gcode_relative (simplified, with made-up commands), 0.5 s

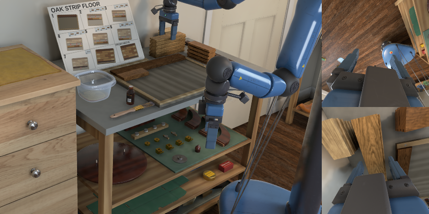R 564 -554 900, 0 0 -100, -71 70 0, 74. L 381 457 918, 0 0 -100, 0 -100 0, 94. Base. Camera 500 1690 1626, 3 -89 -45, -100 -7 7

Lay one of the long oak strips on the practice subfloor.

T1 G91 G1 X-0.7 Y-0.7 Z-8.5 A0.0 B0.0 C0.0 S24.7
